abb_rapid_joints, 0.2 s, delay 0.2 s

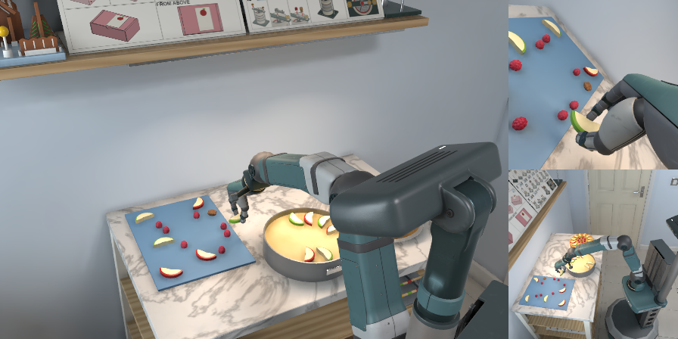R joints 19 16 98 28 -4, 617 -179 92, 0 -5 -100, 96 -27 1, 11, tips 15 28 124, 15 64 126, 7 44 70. Torso joints 470. Base. Camera -200 635 894, 59 -63 -50, -72 -69 1
MoveAbsJ [19.0,16.2,97.8,28.3,-4.2], vmax, fine, tool0;
g_MoveTo 10.6;
Set_thumb [15.3,28.1,124.2];
Set_index [15.5,63.6,125.5];
Set_middle [6.7,43.8,69.5];
Set_torso [470.4];
Set_base [0.0,0.0,0.0];

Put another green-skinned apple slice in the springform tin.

MoveAbsJ [23.3,0.1,114.6,30.4,-24.9], vmax, fine, tool0;
g_MoveTo 0.0;
Set_thumb [15.9,32.4,123.5];
Set_index [16.0,59.1,124.5];
Set_middle [6.6,43.8,70.0];
Set_base [0.2,0.0,0.0];
